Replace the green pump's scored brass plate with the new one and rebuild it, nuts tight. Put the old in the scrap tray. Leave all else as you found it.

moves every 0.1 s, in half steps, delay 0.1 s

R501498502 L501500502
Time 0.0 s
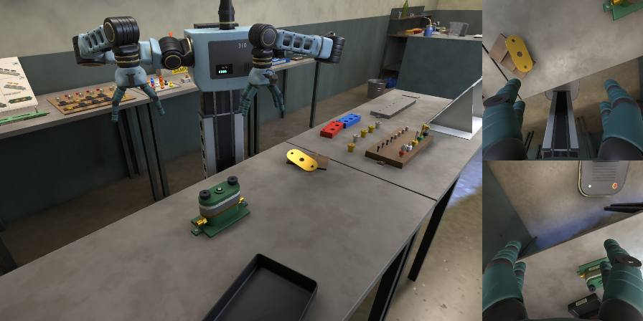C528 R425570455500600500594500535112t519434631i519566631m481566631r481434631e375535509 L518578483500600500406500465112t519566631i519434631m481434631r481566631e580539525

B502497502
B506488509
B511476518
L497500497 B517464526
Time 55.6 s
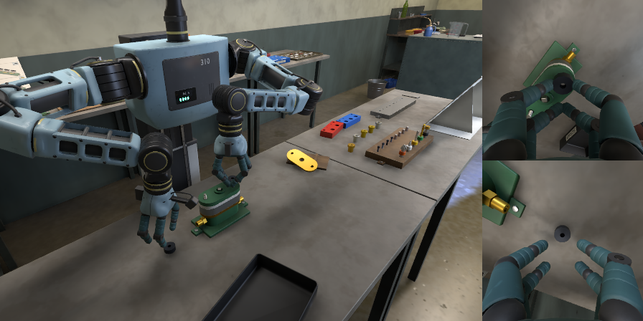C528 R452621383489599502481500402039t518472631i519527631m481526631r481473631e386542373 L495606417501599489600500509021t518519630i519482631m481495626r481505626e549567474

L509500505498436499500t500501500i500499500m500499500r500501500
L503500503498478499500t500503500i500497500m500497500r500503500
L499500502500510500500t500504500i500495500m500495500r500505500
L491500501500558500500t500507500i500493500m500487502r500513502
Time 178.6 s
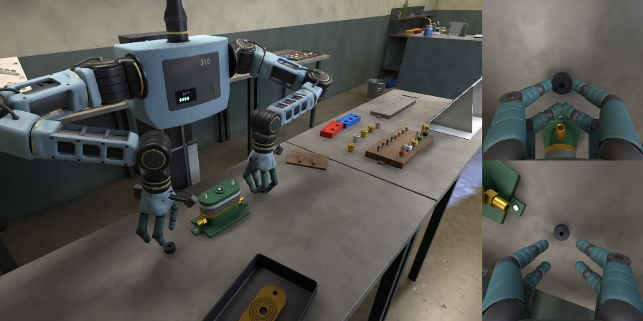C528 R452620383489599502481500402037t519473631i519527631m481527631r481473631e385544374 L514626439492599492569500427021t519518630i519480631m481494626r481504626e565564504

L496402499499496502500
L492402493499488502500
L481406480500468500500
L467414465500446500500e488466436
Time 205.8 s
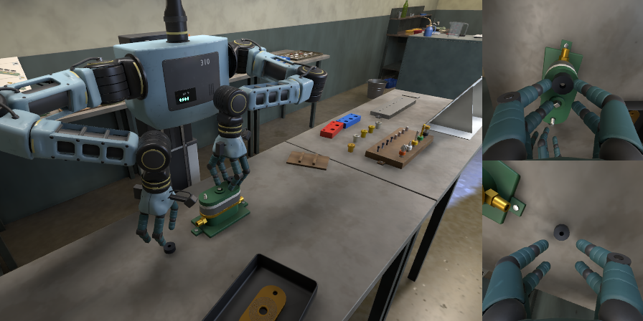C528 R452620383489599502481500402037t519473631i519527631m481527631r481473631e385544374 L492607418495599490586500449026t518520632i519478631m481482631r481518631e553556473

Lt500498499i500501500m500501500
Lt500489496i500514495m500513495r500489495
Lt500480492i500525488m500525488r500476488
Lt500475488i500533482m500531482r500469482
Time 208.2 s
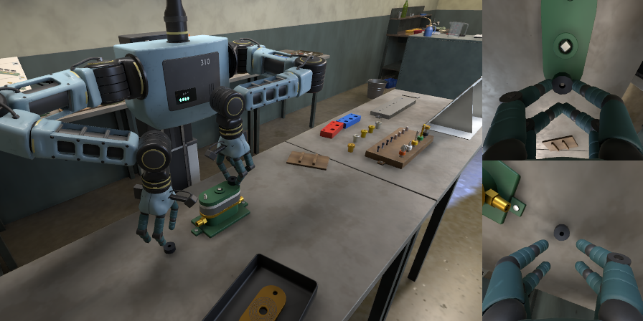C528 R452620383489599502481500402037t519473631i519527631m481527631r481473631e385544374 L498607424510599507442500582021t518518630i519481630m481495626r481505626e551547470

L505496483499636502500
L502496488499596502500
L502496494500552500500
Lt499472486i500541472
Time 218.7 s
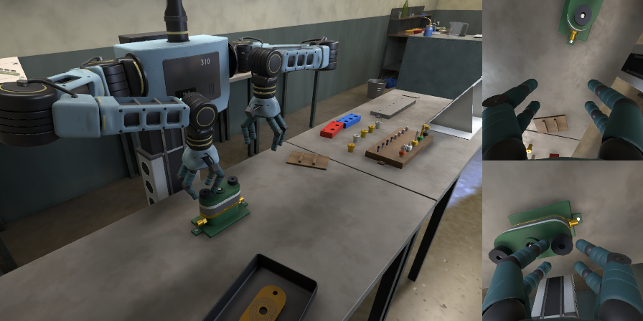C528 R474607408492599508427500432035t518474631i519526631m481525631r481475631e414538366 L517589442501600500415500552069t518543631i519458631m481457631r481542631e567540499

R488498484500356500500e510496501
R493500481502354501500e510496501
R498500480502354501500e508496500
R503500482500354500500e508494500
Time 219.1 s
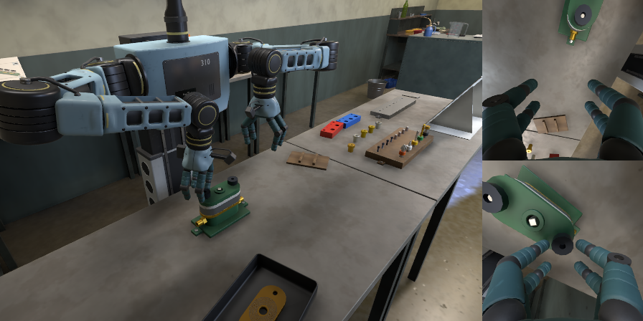C528 R473607405489599500504500400035t518474631i519526631m481525631r481475631e415537366 L517589442501600500415500552069t518543631i519458631m481457631r481542631e567540499

R505500483500354500500
R509500484500354500500
R514498488500356500500
R517498491501356498500e498494501
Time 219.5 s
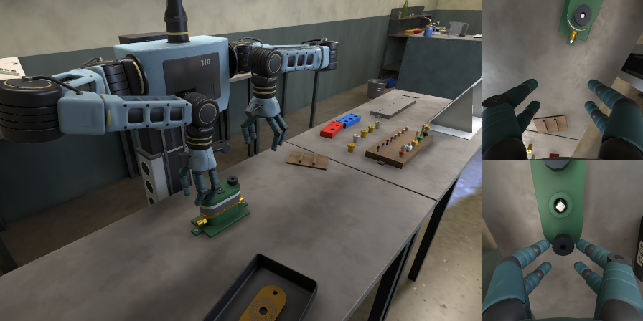C528 R474607402492599492572501431035t518474631i519526631m481525631r481475631e416537366 L517589442500600500415500552069t518543631i519458631m481457631r481542631e567540499

R518498495501354498500e497492503
R519498499500354500500
R518500503500362500500t500506499i500495500m500494500r500505500
R513498504500398500500i500489500m500490500r500510500
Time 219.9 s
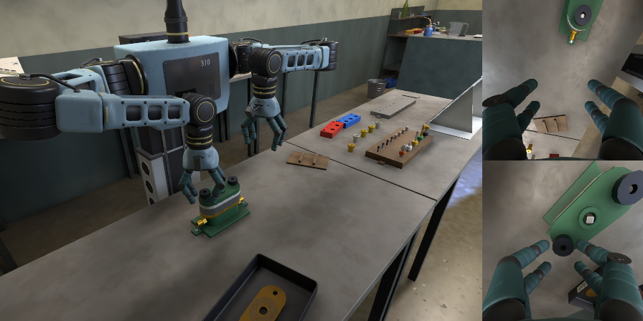C528 R478606401502599490598500520034t518475631i519525631m481525631r481475631e414536366 L517589442500600500415500552069t518543631i519458631m481457631r481542631e567540499

R507500504500438500500t500506500m500495500
Rt500505500i500496500m500495500r500504500
R499500502t501500500i500498499m500499500
Rt500509497i500485495m500486495r500512496
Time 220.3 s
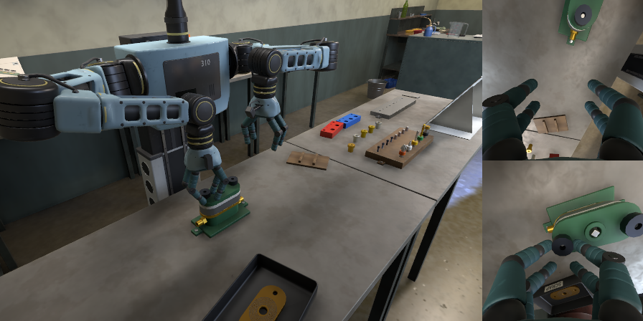C528 R479606401505599491589500546025t518480631i519521632m481518631r481483631e414536366 L517589442500600500415500552069t518543631i519458631m481457631r481542631e567540499

Rt500517493i500472487m500475488r500524488
Rt500522490i500464481m500469482r500531482
R498498501500508500500m500478486r500522486
R492498500500548500500t500523490i500464481m500479488r500520488
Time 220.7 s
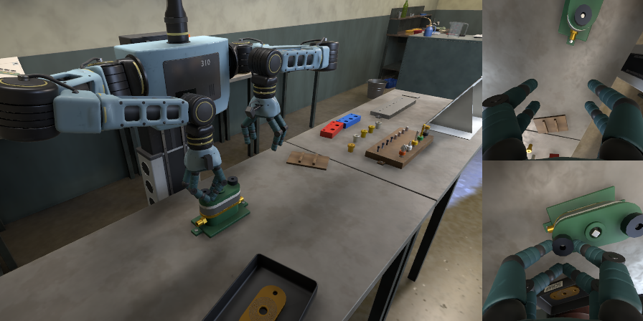C528 R479607401504599491589500545021t519482630i519519631m481505626r481495626e414536366 L517589442500600500415500552069t518543631i519458631m481457631r481542631e567540499

R485496500500594500500t500522490e508496500
R481496501500630500500m500480488
R478496504500642500500
R479498508499646502500
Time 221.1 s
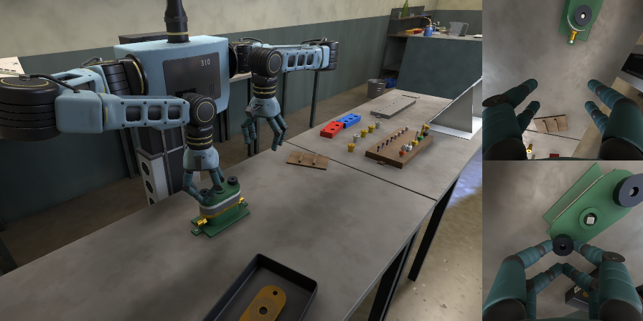C528 R477607401498599490598500482021t519482630i519519631m481504627r481494627e415536366 L517589442501600500415500552069t518543631i519458631m481457631r481542631e567540499

R479498513499646502500e506502500
R483498516499648502500e506500500
R486496519500648500500e500500500
R489498522500648500500e496504499
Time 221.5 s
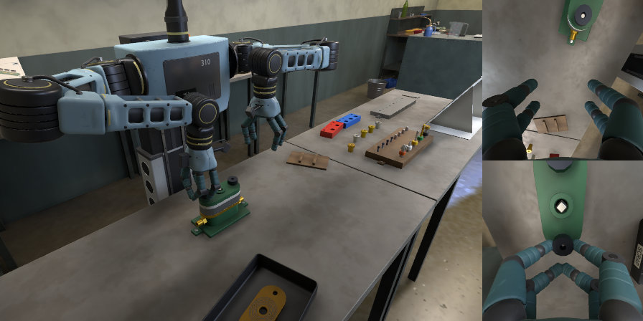C528 R474607403491599494558500419021t519482630i519519631m481504627r481494627e415537366 L517589442500600500415500552069t518543631i519458631m481457631r481542631e567540499

R493498523500646500500e498506501
R499498523499646502500e494506498
R504496522499646502500e496506501
R506498521500648500500e493504502
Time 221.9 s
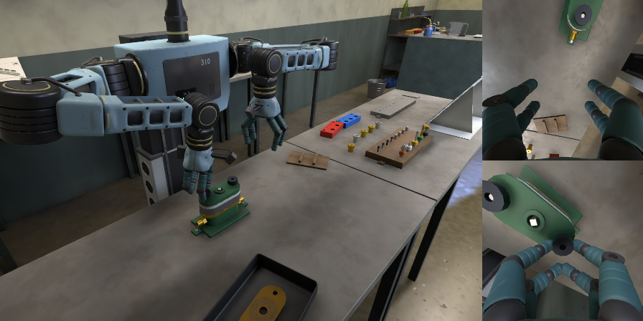C528 R473607407489599504464500407021t519482630i519519631m481504627r481494627e415538366 L517589442500600500415500552069t518543631i519458631m481457631r481542631e567540499

R511498518500648500500
R514498515500646500500
R515498511500646500500
R519498508498646499500e488500498
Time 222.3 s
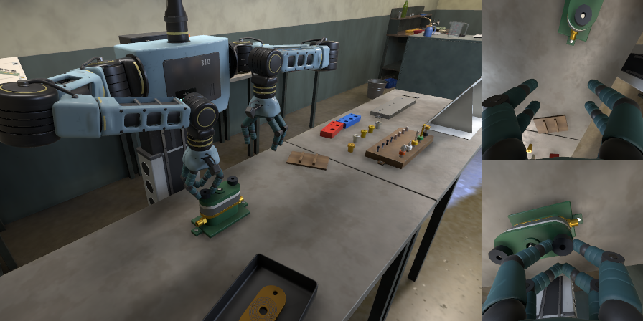C528 R476607409496599511406500467021t519482630i519519631m481504627r481494627e413538366 L517589442500600500415500552069t518543631i519458631m481457631r481542631e567540499

R518498503498648499500e493498502
R519498499500648500500e494498500
R516498495500648500500e494500500
R514498490500646500500e498498501
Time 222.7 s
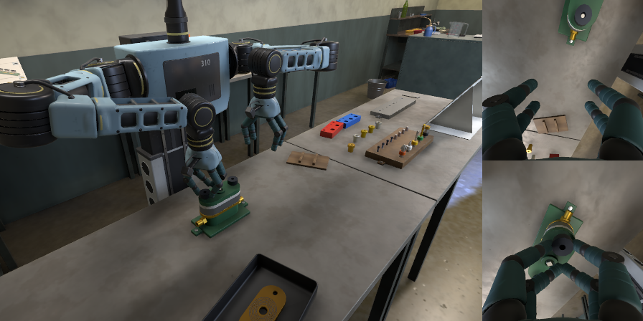C528 R479607409504599510409500542021t519481630i519519631m481504627r481494627e412538366 L517589442500600500415500552069t518543631i519458631m481457631r481542631e567540499

R512498487498646499500
R508498486498648499500
R503498482500648500500
R499498481500648500500e504498499
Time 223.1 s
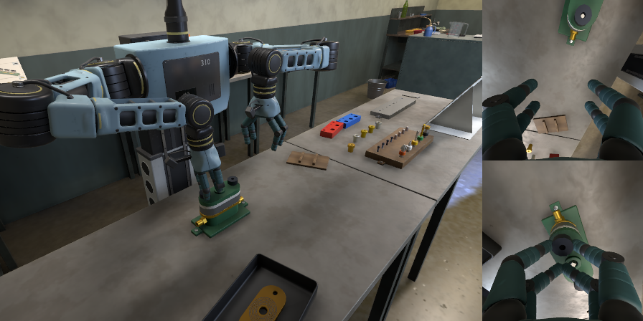C528 R482607406511599502485500599021t519481630i519519631m481504627r481494627e411539366 L517589442500600500415500552069t518543631i519458631m481457631r481542631e567540499

R497496482500640500500t500518493i501472487m500485491r500516491
R495496488498606501500t500506498i500490496m500495497r500506497
R495498494500564500500t500499500i500501500m500501500r500499500
R498498499500522500500t500497500i500503500m500503500r500497500
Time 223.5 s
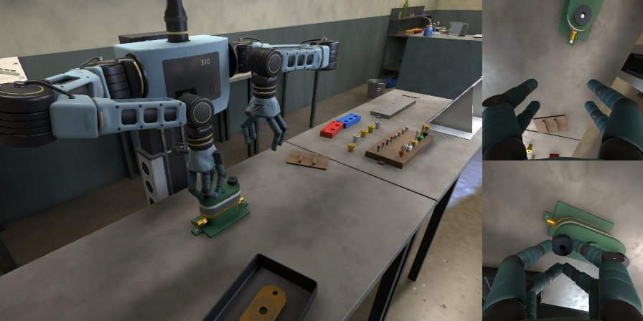C528 R481607403509599495547500588023t518481630i519520631m481505627r481494627e412538366 L517589442501600500415500552069t518543631i519458631m481457631r481542631e567540499

R501498504500490500500t500495500i500504500m500504500r500495500
R501498511500442500500t500493500i500506499m500514502r500487502
R504498516500398500500m500515503r500486503e499496502
R502500520500368500500t500499500i500502500m500514503r500487503e498496501
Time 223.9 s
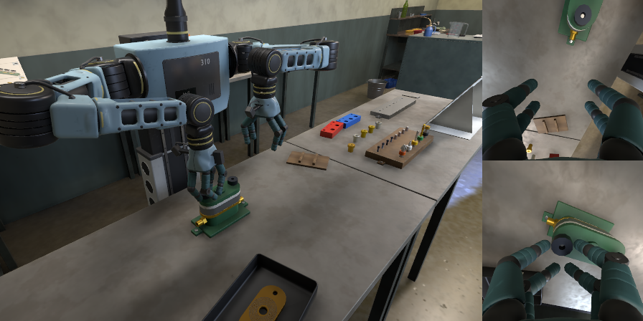C528 R481607404510599498527500596036t518474631i519525631m481516628r481483629e412539366 L517589442500600500415500552069t518543631i519458631m481457631r481542631e567540499

R500500521500358500500m500509502r500492502e498496499
R494498521500356500500r500495501e496498499
R489498522501354498500m500503501r500497501e496498499
R486500519501354498500
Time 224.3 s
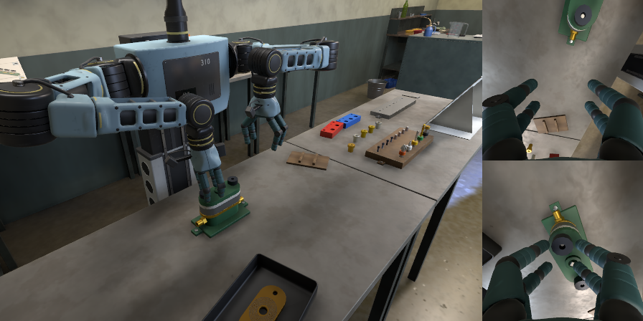C528 R481606408509599506445499584035t518475631i519525631m481524630r481476630e412538366 L517589442500600500415500552069t518543631i519458631m481457631r481542631e567540499

R483500516501354498500
R480500511500354500500
R479498508500354500500
R479498502500354500500e509494499
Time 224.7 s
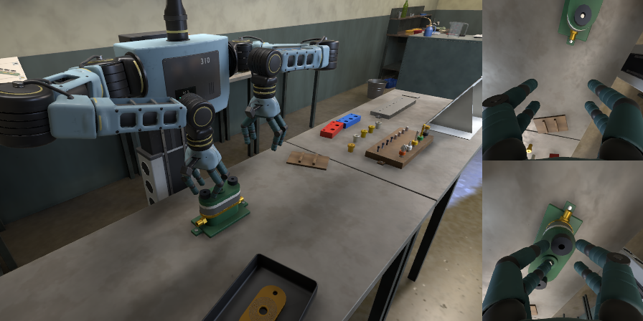C528 R478607410501599511401500512035t518475631i519525631m481525631r481475631e412539366 L517589442500600500415500552069t518543631i519458631m481457631r481542631e567539499

R480498498501354498500
R481498494500356500500
R482500490500356500500
R485500487500354500500
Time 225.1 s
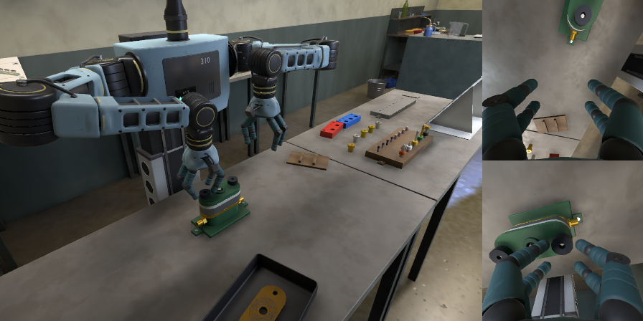C528 R474606408492599508426500432035t518475631i519525631m481525631r481475631e414538366 L517589442501600500415500552069t518543631i519458631m481457631r481542631e567539499

R488500484500354500500e512494502
R493498483500354500500e512492502
R497498482500354500500e508492500
R501498482500354500500e504494499
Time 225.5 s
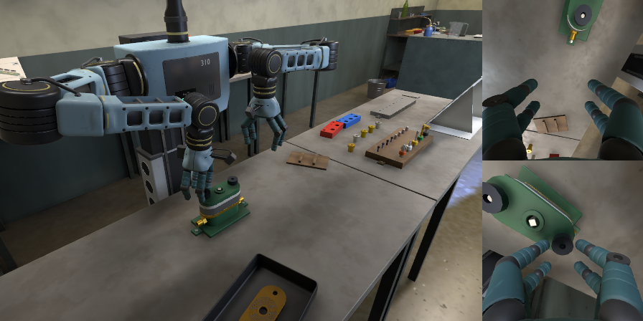C528 R473606405489599500504500400035t518475631i519525631m481525631r481475631e415537366 L517589442501600500415500552069t518543631i519458631m481457631r481542631e567540499

R505500483500354500500e502494499
R509500484500356500500e502494501
R514500488500356500500e500496500
R517498491500356500500e499496502
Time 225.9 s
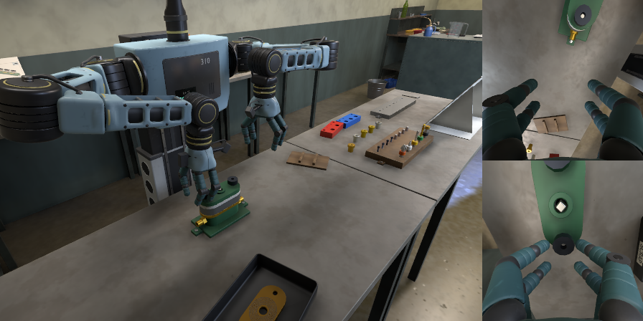C528 R474607402493599492579500439035t518475631i519525631m481525631r481475631e416536366 L517589442500600500415500552069t518543631i519458631m481457631r481542631e567540499

R519498493500354500500e494496500
R520498498500354500500e492496500
R518498503500362500500t500505500i500494500m500495500r500506500e494498500
R513500504500396500500t500502500i500497499m500497499r500503499e498498501
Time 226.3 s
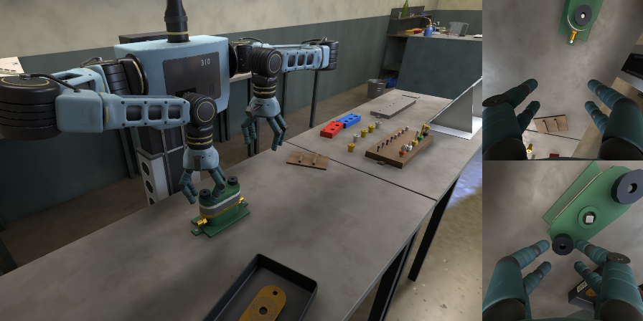C528 R478606401502599489598500520033t518475631i519525631m481525631r481475631e415535366 L517589442500600500415500552069t518543631i519458631m481457631r481542631e567540499

R507500504500438500500t500508498i500485496m500486496r500514496
Rt500504500i500498500m500496500r500505500
R501498502500492500500t500503501i500501501r500503501
Rt500497501m500500502r500501502
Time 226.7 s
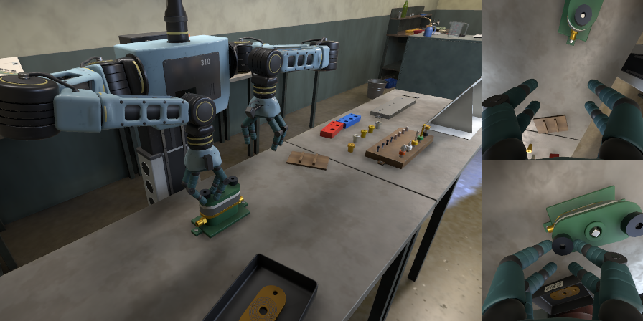C528 R479607401505599490589500546027t518479631i519522631m481517630r481483630e414535366 L517589442500600500415500552069t518543631i519458631m481457631r481542631e567540499

R499500502t500501500i500496499m500499500r500501500
Rt500511496i500482493m500485494r500515494
R498500501500508500500t500520492i500469486m500473487r500526486
R491500501500548500500t500514495i500478491m500483492r500517492
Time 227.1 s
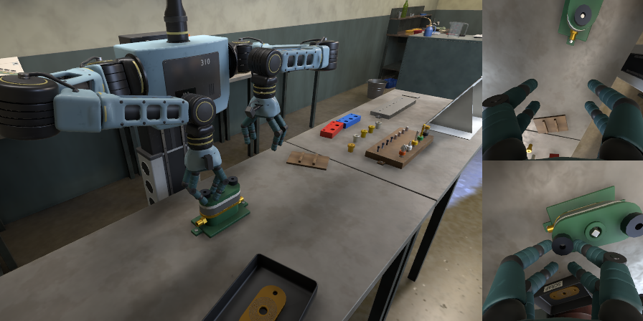C528 R479607401504599490589500545023t518480630i519520630m481507627r481494627e414535366 L517589442500600500415500552069t518543631i519458631m481457631r481542631e567540499

R485500500500594500500t500510497i500484495m500496499r500504499
R479498502500630500500t500512496i500481493m500494498r500506498
R478498504500644500500t500514495i500477491m500491496r500509496e508502500
R478500510500646500500t500517494i500474489m500487493r500513493e506500500
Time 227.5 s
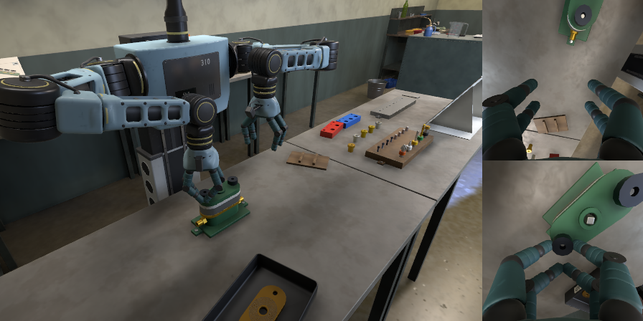C528 R476607401498599490598500482023t518481630i519520631m481506627r481494627e415536366 L517589442501600500415500552069t518543631i519458631m481457631r481542631e567540499

R479498513499646502500t500518493i500470486m500484491r500516491
R482498518499646502500t500520491i500468484m500482489r500518489
R486498519499648502500t501521491i500466482m500481488r500519488
R491498522498648501500
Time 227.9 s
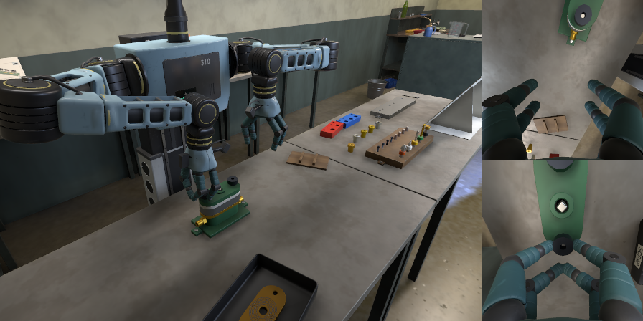C528 R473607403490599495549501413022t518482630i519520631m481506627r481495627e415537366 L517589442500600500415500552069t518543631i519458631m481457631r481542631e567540499

R495498524500648500500e499502502
R499498523500646500500
R504498522500646500500
R508498521500646500500
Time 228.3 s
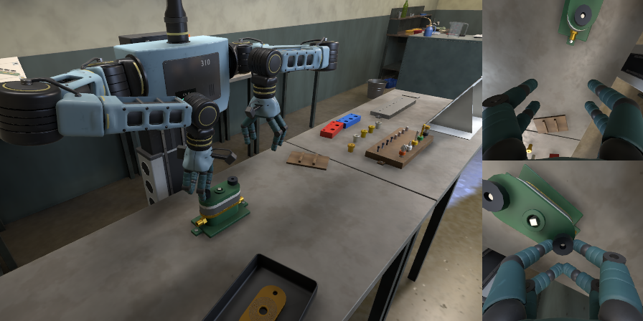C528 R473607407490599504464500407022t519482630i519520631m481506627r481495627e415538366 L517589442500600500415500552069t518543631i519458631m481457631r481542631e567540499

R511498518500648500500e493502502
R514498515500648500500
R517498512500648500500
R519498508500646500500
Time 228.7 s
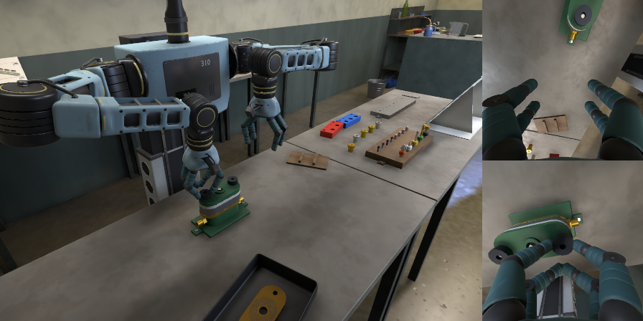C528 R476607409496599511405500468022t519481630i519519631m481506627r481495627e413538366 L517589442500600500415500552069t518543631i519458631m481457631r481542631e567540499

R518498503500646500500e495500503
R518498497500646500500e495498503
R516498495500648500500e494498500
R514498490499648502500e498500499
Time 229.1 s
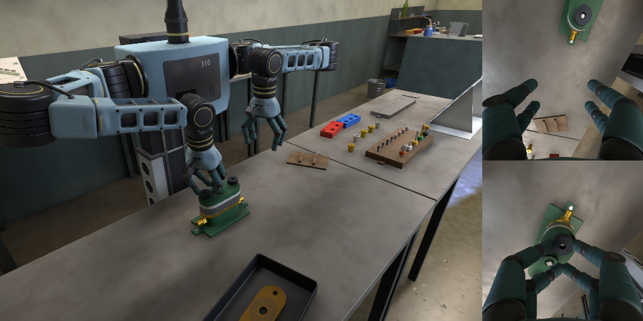C528 R480607409506599510414500552022t519481630i519519631m481506627r481495627e411539366 L517589442500600500415500552069t518543631i519458631m481457631r481542631e567540499

R510498486499648502500e504500501
R507498483499648502500e501498498
R503498482498646499500e506500502
R499498483498646499500e508500500
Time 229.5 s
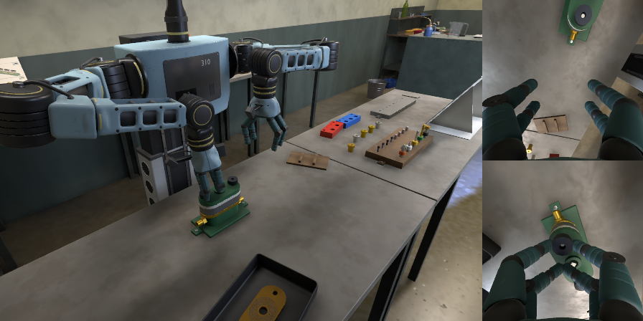C528 R482607406510599504474499597022t519481630i519519631m481506627r481495627e411539366 L517589442500600500415500552069t518543631i519458631m481457631r481542631e567540499

R495498484498640499500t500516493i500474488m500485491r500515491e510504501
R493498488500608500500t500506498i500491497m500495497r500505497e506502500
R495498494500566500500t500499500i500501500m500501500r500499500
R498498499500522500500t500497500i500503500m500503500r500497500
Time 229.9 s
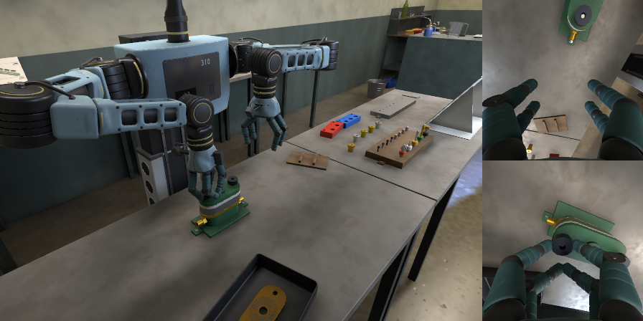C528 R481607403510599495550500586024t519480630i519520631m481507627r481494627e412539366 L517589442500600500415500552069t518543631i519458631m481457631r481542631e567540499

R499498504500488500500t500495500i500505500m500505500r500495500
R501498509500442500500t500493500i500507500m500513502r500486502
R504500516500398500500i500505500m500514503r500485503
R502500521500368500500t500499500i500502500m500513503r500487503e499498502
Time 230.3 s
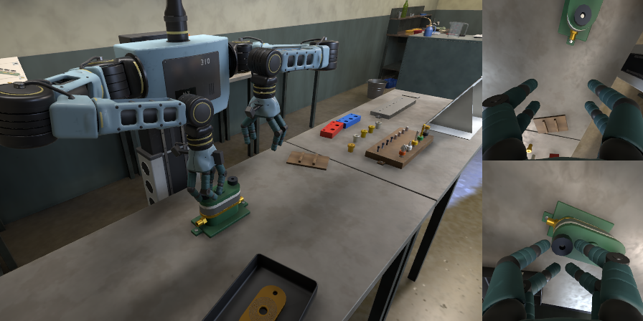C528 R481607404510599498527499596037t519473630i519526631m481516628r481484628e412539366 L517589442500600500415500552069t518543631i519458631m481457631r481542631e567540499

R499500523500358500500m500508502r500491502e498496499
R496498522500356500500t500502501m500505502e502496501
R490498520501356498500i500499500m500503501r500497501e498498499
R486500519501354498500e502500501
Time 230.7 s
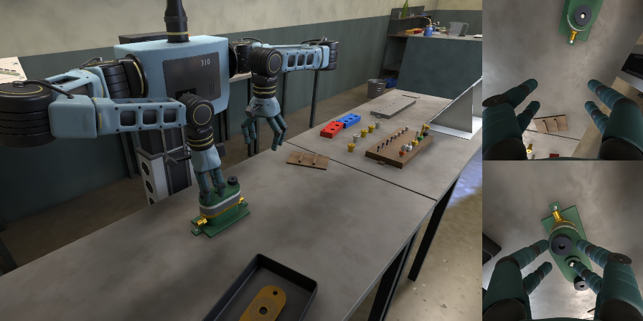C528 R481607408509599506445499584036t519474631i519526631m481524631r481475630e412538366 L517589442500600500415500552069t518543631i519458631m481457631r481542631e567540499

R483498516501354498500e506498502
R480500511500354500500e508498500
R479498506500354500500
R479498502500354500500
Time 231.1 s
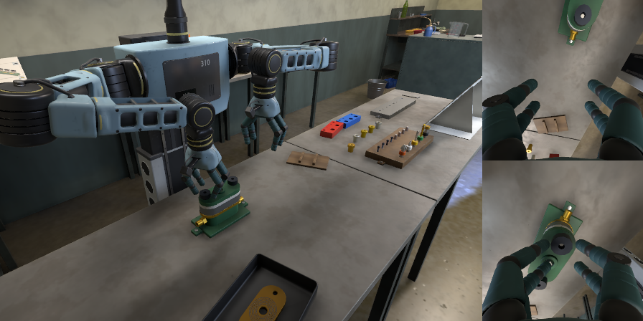C528 R478607410501599511401499512035t519475631i519526631m481525631r481475631e412538366 L517589442500600500415500552069t518543631i519458631m481457631r481542631e567540499

R480498498501354498500
R481500494501354498500e509498499
R482500490500354500500e515494500
R485500487500354500500e515492500
